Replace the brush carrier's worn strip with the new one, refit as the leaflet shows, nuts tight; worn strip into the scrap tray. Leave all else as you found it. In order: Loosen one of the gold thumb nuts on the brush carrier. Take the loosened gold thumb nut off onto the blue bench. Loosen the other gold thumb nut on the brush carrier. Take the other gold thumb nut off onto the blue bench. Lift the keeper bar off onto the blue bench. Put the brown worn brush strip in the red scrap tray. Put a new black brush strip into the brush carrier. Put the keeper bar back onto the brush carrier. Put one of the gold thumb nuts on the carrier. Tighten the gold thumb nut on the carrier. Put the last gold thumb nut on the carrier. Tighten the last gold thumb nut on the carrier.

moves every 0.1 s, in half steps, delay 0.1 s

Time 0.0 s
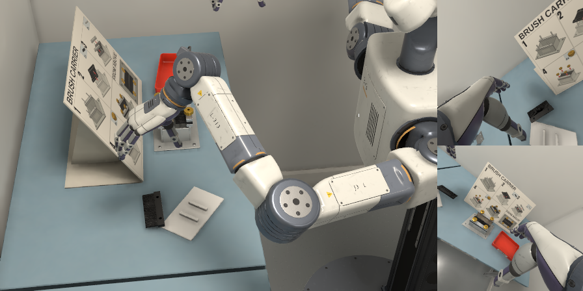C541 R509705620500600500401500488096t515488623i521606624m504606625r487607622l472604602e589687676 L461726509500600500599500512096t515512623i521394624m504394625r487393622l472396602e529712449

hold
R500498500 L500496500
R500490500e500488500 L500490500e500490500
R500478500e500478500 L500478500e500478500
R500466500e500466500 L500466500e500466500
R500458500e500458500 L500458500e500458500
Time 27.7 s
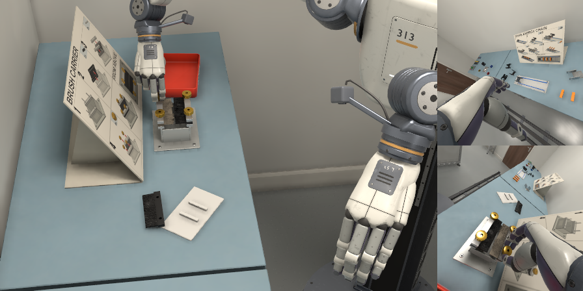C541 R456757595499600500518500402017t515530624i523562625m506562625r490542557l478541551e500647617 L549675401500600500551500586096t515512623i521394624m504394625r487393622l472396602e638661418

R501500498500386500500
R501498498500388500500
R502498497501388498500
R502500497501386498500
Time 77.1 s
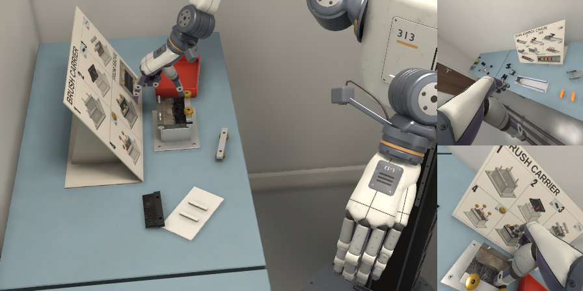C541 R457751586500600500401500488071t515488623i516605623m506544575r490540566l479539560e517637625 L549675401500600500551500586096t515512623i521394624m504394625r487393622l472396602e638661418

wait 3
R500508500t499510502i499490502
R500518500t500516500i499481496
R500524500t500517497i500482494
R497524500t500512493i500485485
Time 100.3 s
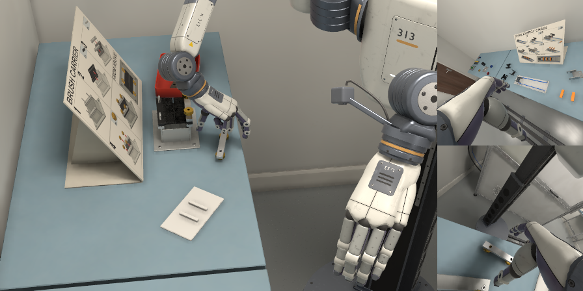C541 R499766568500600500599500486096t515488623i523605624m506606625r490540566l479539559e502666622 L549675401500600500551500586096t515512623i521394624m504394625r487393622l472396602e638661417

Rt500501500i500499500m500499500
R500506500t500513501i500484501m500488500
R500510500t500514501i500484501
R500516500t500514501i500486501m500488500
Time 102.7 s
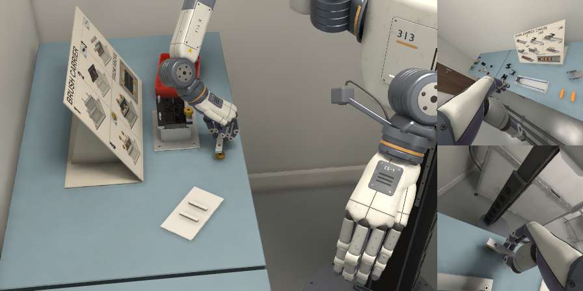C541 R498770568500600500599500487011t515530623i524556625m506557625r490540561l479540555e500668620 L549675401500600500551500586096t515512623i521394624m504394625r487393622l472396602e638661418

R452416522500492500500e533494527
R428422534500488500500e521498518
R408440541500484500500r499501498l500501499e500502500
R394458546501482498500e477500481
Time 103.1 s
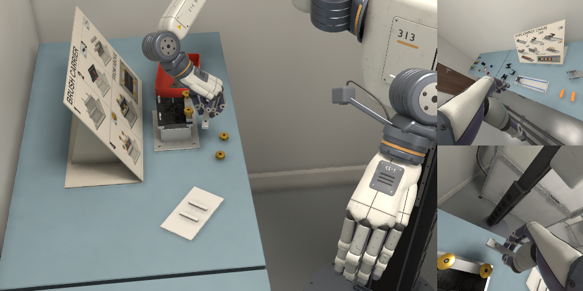C541 R487752573499600500600501494011t515530624i524556625m506557625r491540558l479540553e506666626 L549675401500600500551500586096t515512623i521394624m504394625r487393622l472396602e638661418

R387480549501480498500e466512472
R388494547500480500500r500501499l500501499
R409516540500484500500
R432530532502488501500
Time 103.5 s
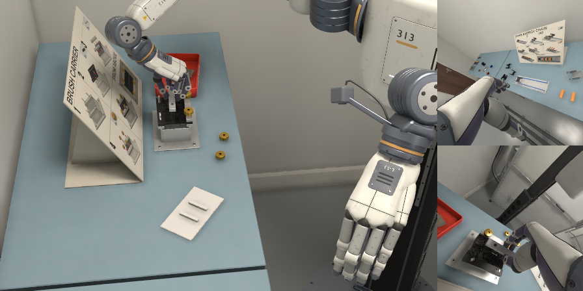C541 R465748583500600499600500507011t515530624i524556625m506557625r490541557l478541551e500667621 L549675401500600500551500586096t515512623i521394624m504394625r487393622l472396602e638661418

R461530519502492501500t502513497r500502499
R485524507
hold
hold
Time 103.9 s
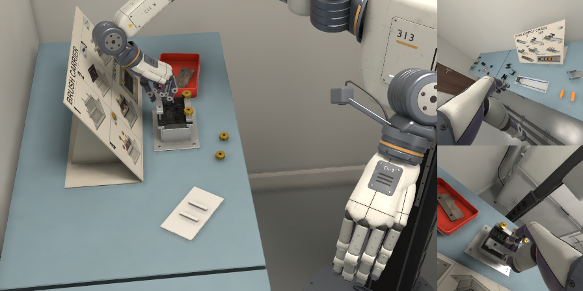C541 R458754586501600499599499512011t515530624i524556625m506557625r490543556l478542551e494668615 L549675401500600500551500586096t515512623i521394624m504394625r487393622l472396602e638661418

R500500500
hold
hold
R500504500503502500500
R501508498504504498500
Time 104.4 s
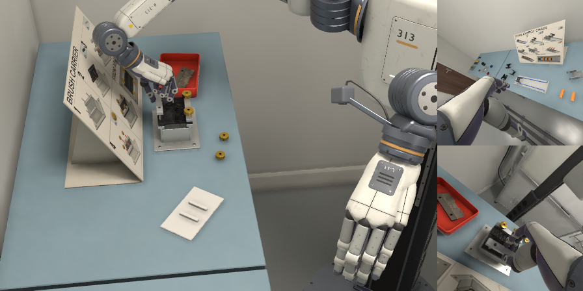C541 R458754586500600500599500512011t515530624i524556625m506557625r490543556l478542551e494668615 L549675401500600500551500586096t515512623i521394624m504394625r487393622l472396602e638661418

R501510498501504498500
R501508498
R500506500
hold
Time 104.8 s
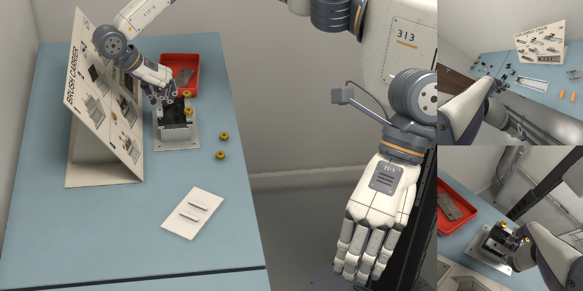C541 R458756586501600501600499509011t515530624i524556625m506557625r490543556l478542551e493668614 L549675401500600500551500586096t515512623i521394624m504394625r487393622l472396602e638661418

R499502502
R502502501
hold
hold
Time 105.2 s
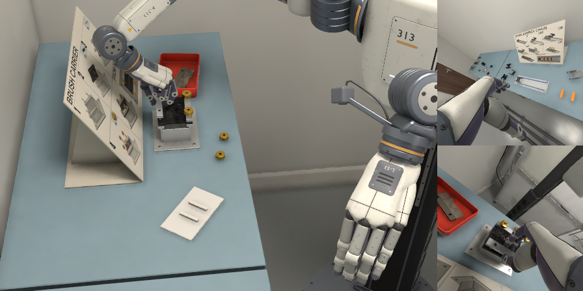C541 R458756586501600501600499509011t515530624i524556625m506557625r490543556l478542551e493669613 L549675401500600500551500586096t515512623i521394624m504394625r487393622l472396602e638661418

R501502498
R500502497
R498502499
R499504502
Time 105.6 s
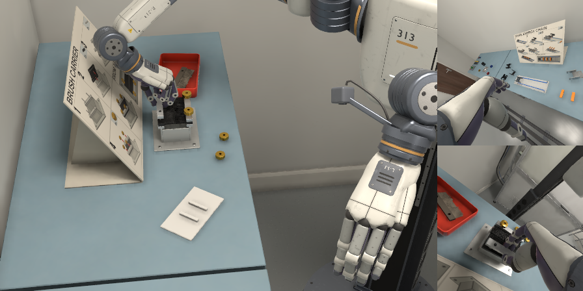C541 R458757586501600501600499509011t515530624i524556625m506557625r490543556l478542551e493669613 L549675401500600500551500586096t515512623i521394624m504394625r487393622l472396602e638661418

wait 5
R500498500
hold
hold
hold
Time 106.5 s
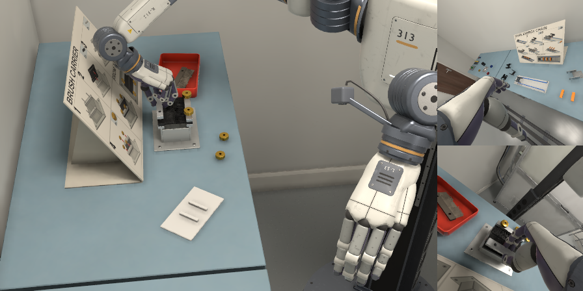C541 R458757586501600501600499509011t515530624i524556625m506557625r490543556l478542551e493669613 L549675401500600500551500586096t515512623i521394624m504394625r487393622l472396602e638661418

R502502501
R502506501
R500508500
R500510500
R500510500
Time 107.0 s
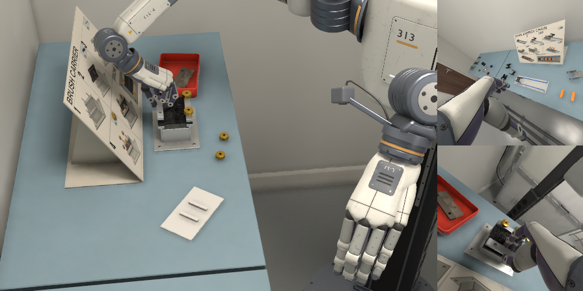C541 R458758586501600501600499509011t515530624i524556625m506557625r490543556l478542551e493669613 L549675401500600500551500586096t515512623i521394624m504394625r487393622l472396602e638661418

R500510500
R500508500
R500508500
R500506500t501506498i499496499m500497499
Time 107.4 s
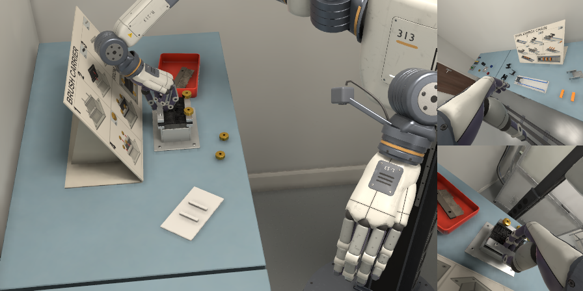C541 R458760586501600501600499509011t515530624i524556625m506557625r490543556l478542551e492669612 L549675401500600500551500586096t515512623i521394624m504394625r487393622l472396602e638661418

R500504500t499500500i500499500m500499500
R500502500t500498500i500502500m500502500
Rt500496500i500504500m500504500
Rt500493500i501512500m500511500r500499502l500499501
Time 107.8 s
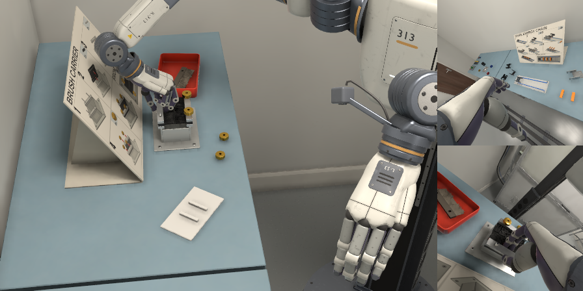C541 R458761586501600501600499509015t515528624i524558626m506558625r490543556l478542551e491669612 L549675401500600500551500586096t515512623i521394624m504394625r487393622l472396602e638661418

Ri500511500r500497503l501497503
Rt500499500i500507500r500499505l500498505
Rt500502500m500502500r500499503l500499503
R500494500r500500502l500500502
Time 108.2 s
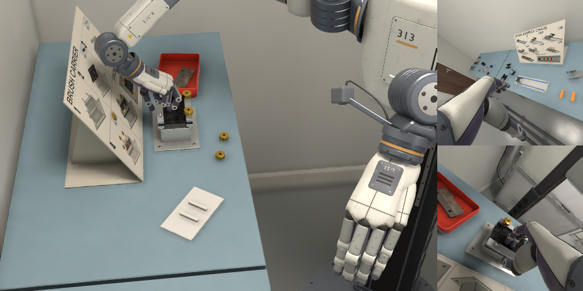C541 R458761586501600501600499509030t515523624i524568626m507568625r490541560l478539555e491669612 L549675401500600500551500586096t515512623i521394624m504394625r487393622l472396602e638661418

R500486500r500500504l500501503
R500474500
R501466498t500499500i499501500m500501500
R519462487500508500500r500500502l501500501
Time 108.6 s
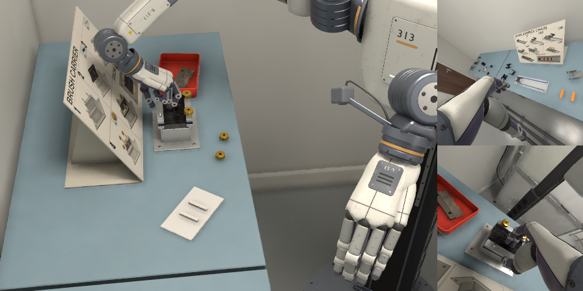C541 R458758586501600501600499509028t515525624i524568626m507569625r490541563l478540557e492668613 L549675401500600500551500586096t515512623i521394624m504394625r487393622l472396602e638661418

R545462469500514500500e531498535
R567472453500522500500r500499501
R583486442498526499500r500499501l500499501
R592502436498530499500
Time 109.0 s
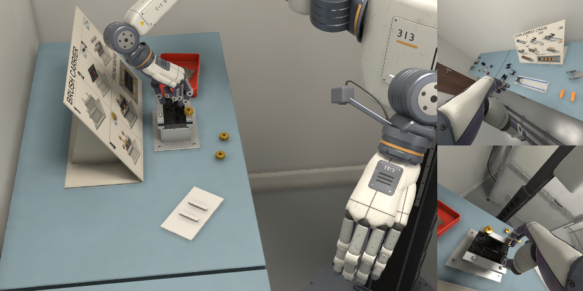C541 R466751581501600501600499500030t515524624i523569626m507569625r490541565l479540558e498668619 L549675401500600500551500586096t515512623i521394624m504394625r487393622l472396602e638661418

R592514436500530500500e527500525
R588530438500530500500
R585542438497528500500
R572558449497524500500
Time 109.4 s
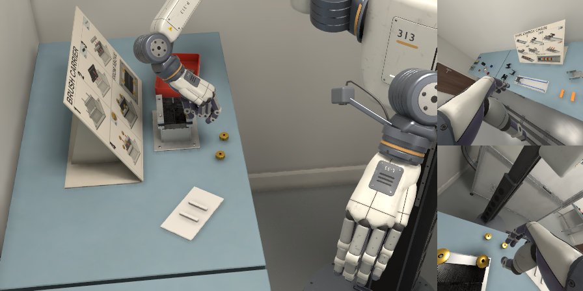C541 R487755566500600501597500477030t515524624i523569626m507569626r490540566l478539559e503667623 L549675401500600500551500586096t515512623i521394624m504394625r487393622l472396602e638661418

R556570462498518499500
R534566478498512499500
R514550491
R504526498
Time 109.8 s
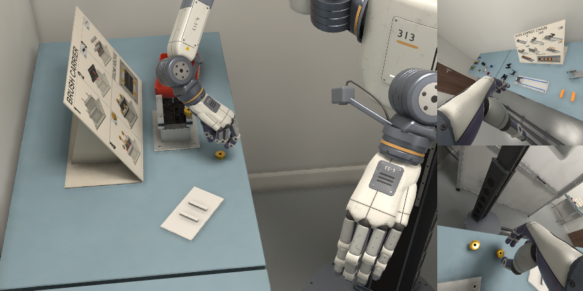C541 R497767559500600500594500466030t515524624i523569626m507569626r490540566l478539559e499667620 L549675401500600500551500586096t515512623i521394624m504394625r487393622l472396602e638661418

R502510501
hold
hold
R500512500e495508496
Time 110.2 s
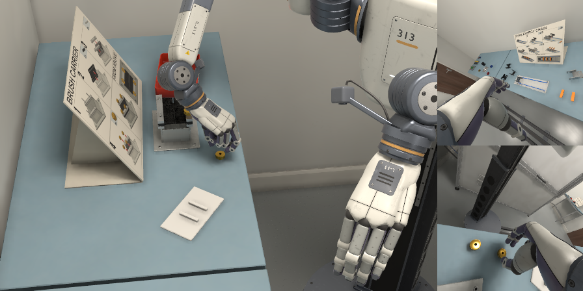C541 R497770559500600500594500466030t515524624i523569626m507569626r490540566l478539559e497668618 L549675401500600500551500586096t515512623i521394624m504394625r487393622l472396602e638661418

R498524499e490512493
R498528499e486508485
R499526502
R502522501
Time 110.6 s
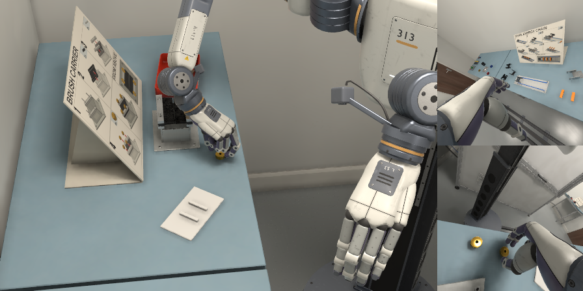C541 R497774559500600500594500466030t515524624i523569626m507569626r490540566l478539559e496669616 L549675401500600500551500586096t515512623i521394624m504394625r487393622l472396602e638661418

R500516500t500505500i500494500m500494500
R500510500
Ri500494500m500494500
Rt500504500i500495500m500495500
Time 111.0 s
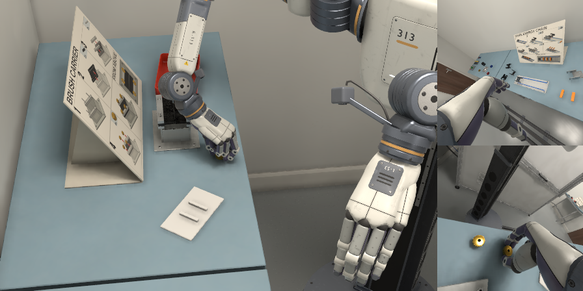C541 R497777559500600500594500466023t515527624i523565626m507565626r490540566l478539559e493670614 L549675401500600500551500586096t515512623i521394624m504394625r487393622l472396602e638661418

Rt500502499i500498499m500498499
Rt500508498i500496498m499496498r500500498l501500499
Rt501513496i499494498m499494497r500500497l501500497
Rt501514496i499494498
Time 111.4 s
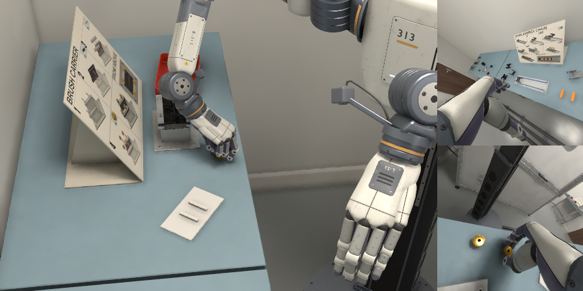C541 R497777559500600500594500466019t515529624i524562625m506563625r490540565l479539559e493670614 L549675401500600500551500586096t515512623i521394624m504394625r487393622l472396602e638661418

Rt501514496i499493498m500493497r500500497l501500497
Rr500500497l501500497
R500492500
R500480500r500500497l500500498
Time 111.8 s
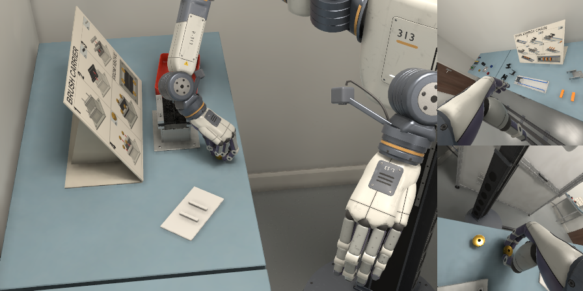C541 R497777559500600500594500466017t515530624i524562625m506563625r490540561l480539555e493670614 L549675401500600500551500586096t515512623i521394624m504394625r487393622l472396602e638661418

R495458504500492500500
R487438508500482500500r500501497l500501498
R469426515500462500500
R453426523502442501500
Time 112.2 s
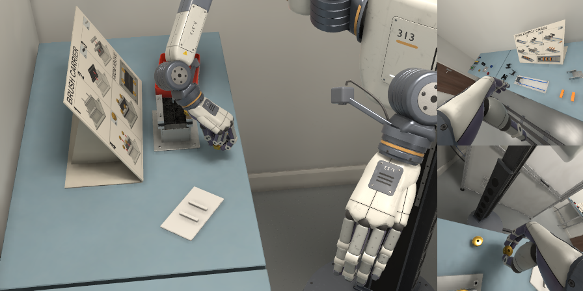C541 R495767560500600499597500475017t515530624i524562625m506563625r491540558l479540553e497668618 L549675401500600500551500586096t515512623i521394624m504394625r487393622l472396602e638661417

R441438526503428500500r499501499l500501499
R435450527503420500500
R434462529501416498500
R435470531500416500500t502513497r500501499l500501499e481510481
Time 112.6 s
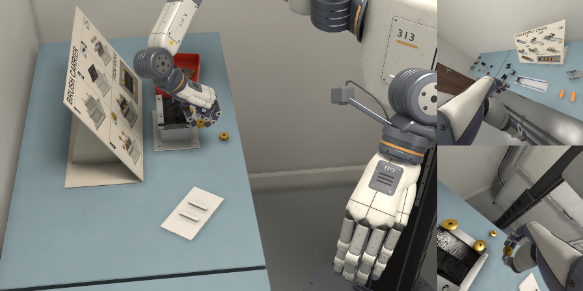C541 R483755565500600499597500526017t515530624i524562625m506563625r490541557l479541552e495667616 L549675401500600500551500586096t515512623i521394624m504394625r487393622l472396602e638661418

R433476530502414501500
R432480532502412501500
R432488532502412501500t502513496m500494498r500501499
R433496530502414501500
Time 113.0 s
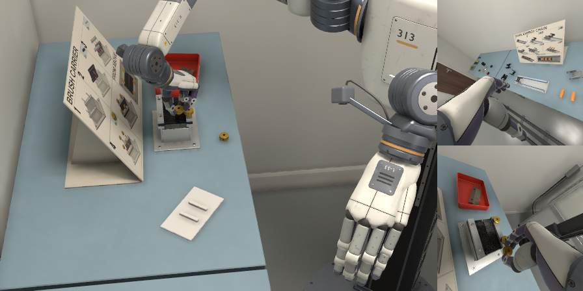C541 R469750572500600499563501577017t515530624i524562625m506563625r490542556l478542551e493668613 L549675401500600500551500586096t515512623i521394624m504394625r487393622l472396602e638661418

R445508524502428501500
R459516519502444501500
R477520511502468501500
R492518504
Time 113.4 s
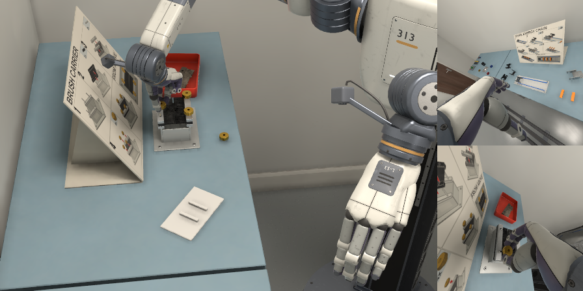C541 R459751577500600500522500598017t516530624i524562625m506563625r490543556l478542551e493667613 L549675401500600500551500586096t515512623i521394624m504394625r487393622l472396602e638661418

R498512499
hold
R500500500500498500500
hold
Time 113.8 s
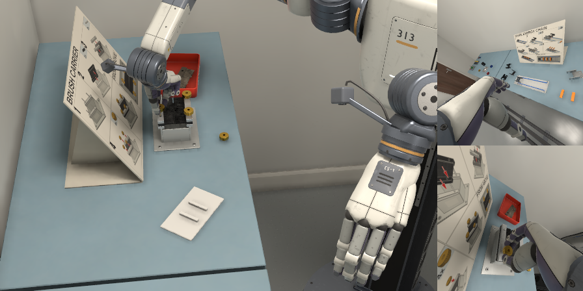C541 R458753577500600500520500598017t516530624i524562625m506563625r490543556l478542551e492667612 L549675401500600500551500586096t515512623i521394624m504394625r487393622l472396602e638661418

hold
hold
R500504500
R497508500
R497510500
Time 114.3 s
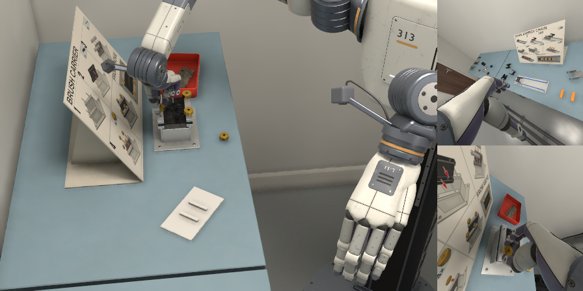C541 R459754577500600500519500598017t516530624i524562625m506563625r490543556l478542551e492667612 L549675401500600500551500586096t515512623i521394624m504394625r487393622l472396602e638661418

R500510500
R500508500
R500508500
R500510500
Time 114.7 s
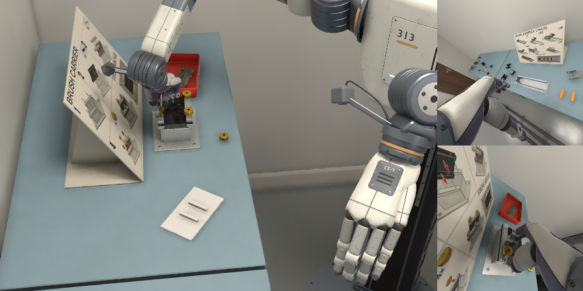C541 R458755577500600500519500598017t516530624i524562625m506563625r490543556l478542551e491667611 L549675401500600500551500586096t515512623i521394624m504394625r487393622l472396602e638661418

R500510500
hold
hold
hold
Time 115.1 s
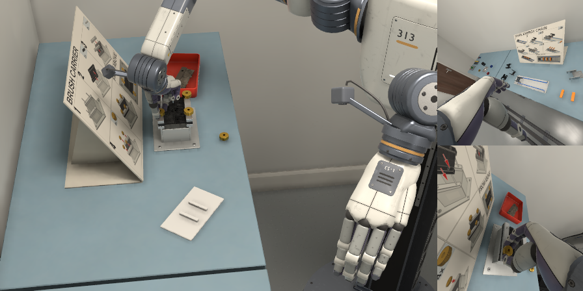C541 R458757577500600500519500598017t516530624i524562625m506563625r490543556l478542551e491667611 L549675401500600500551500586096t515512623i521394624m504394625r487393622l472396602e638661418

R500500500500516500500
R502500501500536500500t501515496i498492498m500493498
R502502501500568500500
R502502501500592500500e492510491
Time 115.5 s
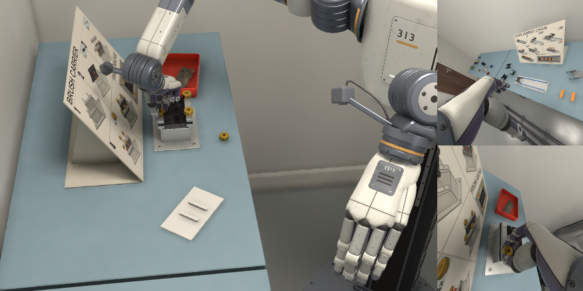C541 R458757577500600500536500593017t515530624i524562625m507562625r490543556l478542551e490668610 L549675401500600500551500586096t515512623i521394624m504394625r487393622l472396602e638661418

R500502500500606500500
R500502500498610499500
R500502500498608499500
R500502500500608500500e514500518 Le498500499
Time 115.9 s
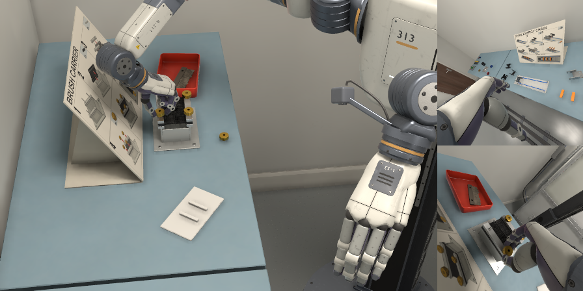C541 R458757577500600500590500543017t515530624i523561625m507563625r490543556l478542551e489669608 L549675401500600500551500586096t515512623i521394624m504394625r487393622l472396602e637662418

R500502500500610500500
R501502498499610502500
R500502500499608502500
R500502500497610500500e550494554
